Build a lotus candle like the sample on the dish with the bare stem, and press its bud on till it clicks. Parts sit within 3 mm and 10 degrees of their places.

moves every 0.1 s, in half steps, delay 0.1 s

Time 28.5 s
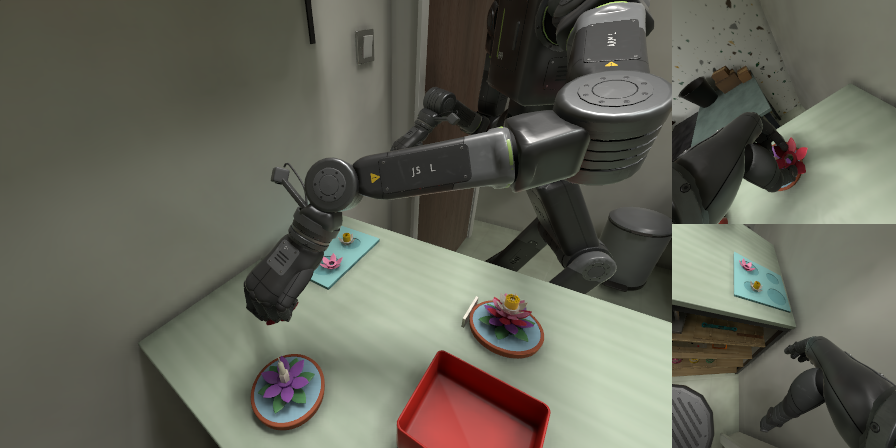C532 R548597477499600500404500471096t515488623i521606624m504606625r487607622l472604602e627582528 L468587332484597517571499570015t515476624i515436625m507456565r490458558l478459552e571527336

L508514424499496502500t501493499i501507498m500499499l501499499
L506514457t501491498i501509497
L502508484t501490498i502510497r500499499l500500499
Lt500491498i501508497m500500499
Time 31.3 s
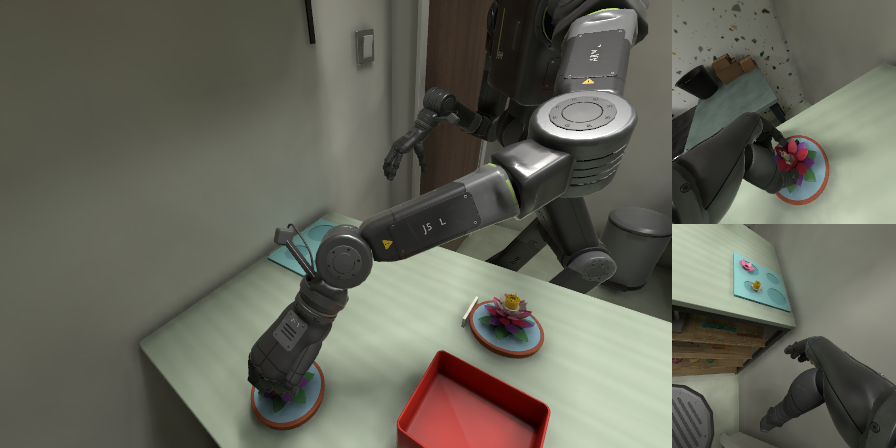C532 R548597477500600500404500471096t515488623i521606624m504606625r487607622l472604602e627582528 L469604319484597516569499572030t515484625i515423626m507456571r490460562l479460556e569533341

L508426533500512500500t500503500i500497500l500500502
L515434568498524499500
L520462596498532499500r500499501
L522488610498538499500
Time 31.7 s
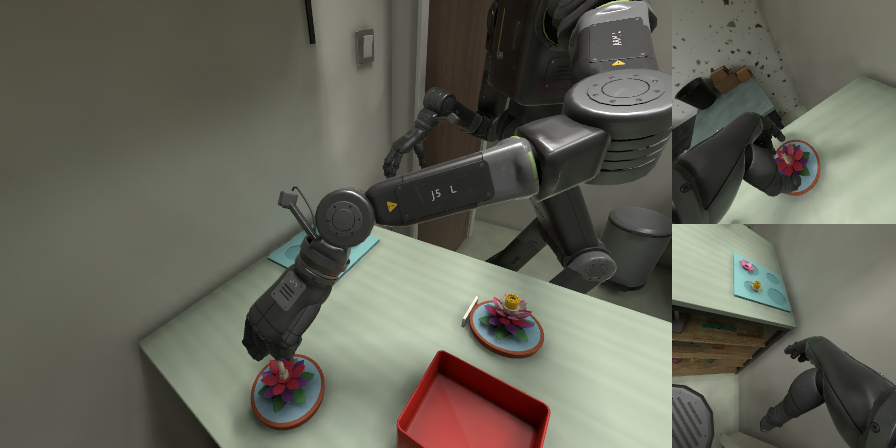C532 R548597477500600500404500471096t515488623i521606624m504606625r487607622l472604602e627582528 L471591327486598517576500565038t515489625i515417626m506456574r490461565l478461559e573527335

L524508618501540498500
L524514618501542498500
L523514615500542500500
L523514615500542500500e499504502
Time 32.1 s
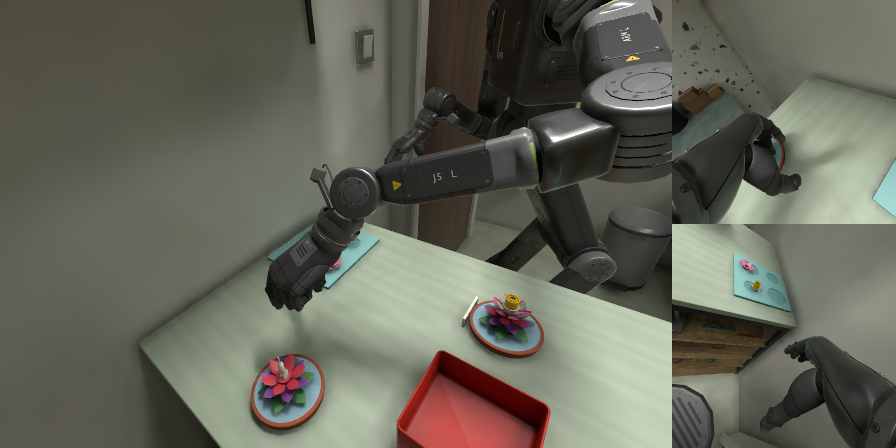C532 R548597477500600500404500471096t515488623i521606624m504606625r487607622l472604602e627582528 L476592349491598520591500543038t515489625i515417626m506456574r490460566l478460560e577525333

L525514616498540499500e494506505
L522512617500540500500e489510509
L523514615500540500500
L523518612500540500500
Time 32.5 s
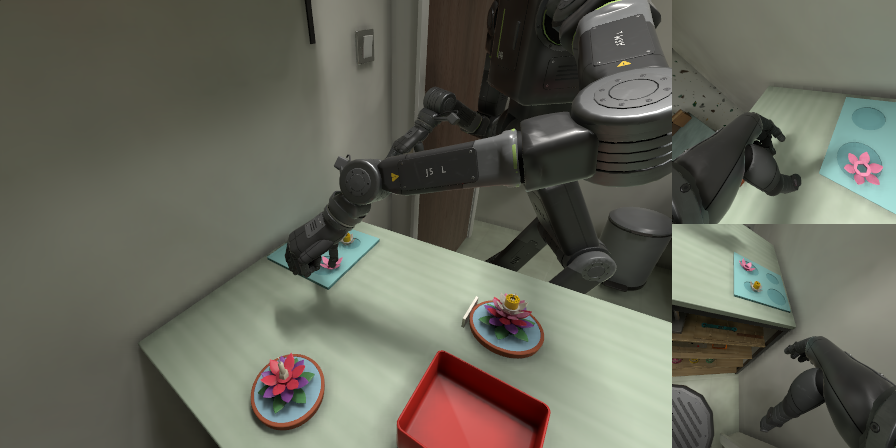C532 R548597477499600500404500471096t515488623i521606624m504606625r487607622l472604602e627581528 L481595371497598520599500516038t515489625i515417626m506456574r490460566l478460560e576527334

L520526606498538499500
L519534597500534500500
L514542577500526500500
L511548553500518500500
